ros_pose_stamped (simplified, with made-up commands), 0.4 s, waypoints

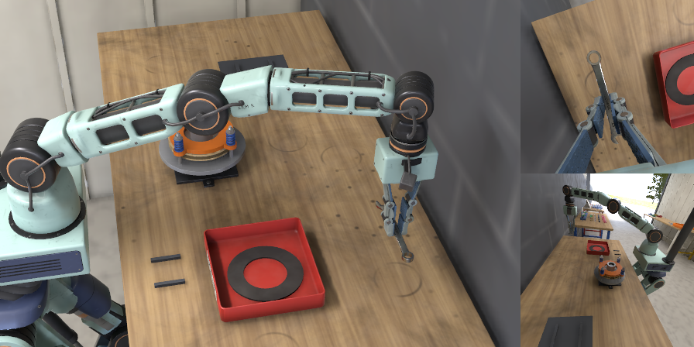R 673 -216 149, -1 0 -100, -100 2 1, 12. Base. Camera 210 -1338 1231, 14 76 -63, 98 -19 -1
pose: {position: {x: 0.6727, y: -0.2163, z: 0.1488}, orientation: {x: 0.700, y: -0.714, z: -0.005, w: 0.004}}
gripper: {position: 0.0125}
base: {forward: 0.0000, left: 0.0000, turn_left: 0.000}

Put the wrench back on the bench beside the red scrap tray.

pose: {position: {x: 0.6746, y: -0.2167, z: 0.0518}, orientation: {x: 0.700, y: -0.714, z: -0.002, w: 0.002}}
gripper: {position: 0.0000}
base: {forward: -0.0001, left: 0.0001, turn_left: 0.000}
